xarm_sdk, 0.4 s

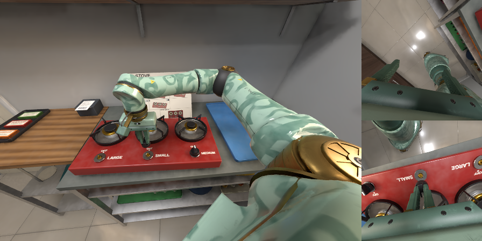R 461 -152 158, 0 0 -100, 60 80 0, 11. L 357 354 283, 0 0 -100, 0 -100 0, 110. Base. Head -41 40. Camera 133 -55 519, 58 -50 -64, -65 -76 0
right.set_servo_cartesian([460.5, -151.9, 157.6, 179.8, -0.1, 143.0])
right.set_gripper_position(83)
left.set_servo_cartesian([357.1, 353.9, 283.4, 180.0, 0.0, 0.0])
left.set_gripper_position(850)
base.move(0.0, 0.0, 0.0)
head.move(-40.6, 39.9)

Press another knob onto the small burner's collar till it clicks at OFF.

right.set_servo_cartesian([448.6, -143.3, 118.2, 179.8, -0.2, 143.0])
right.set_gripper_position(0)
left.set_servo_cartesian([357.2, 354.2, 283.2, 180.0, 0.0, 0.1])
base.move(0.1, 0.2, 0.0)
